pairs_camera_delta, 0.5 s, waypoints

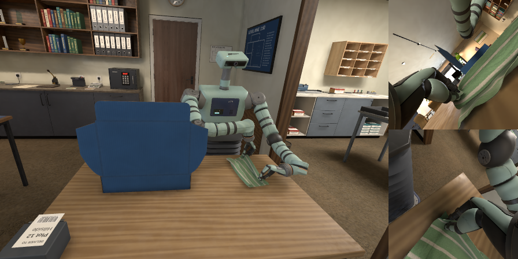R 313 162 1138, -41 87 26, 89 33 31, 0, tips 13 32 105, 19 42 105, 6 37 105. L 332 242 926, -73 67 10, 65 65 39, 0, tips 11 -34 105, 18 -41 105, 5 -39 106. Base. Camera 566, 5 -94 -35

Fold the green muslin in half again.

R: position x=+1 y=+0 z=+0 grip=+24 thumb thumb_x=+0 thumb_y=-11 thumb_z=-1 index index_x=+0 index_y=+16 index_z=-1 middle middle_x=-3 middle_y=+21 middle_z=+0 | L: position x=+1 y=+0 z=+0 rotation rx=+0.2 ry=-0.2 rz=+0.5 grip=+26 thumb thumb_x=+1 thumb_y=+13 thumb_z=+0 index index_x=-1 index_y=-17 index_z=+0 middle middle_x=-2 middle_y=-19 middle_z=+0 | base forward=+0 left=+0 turn_left=+0.0
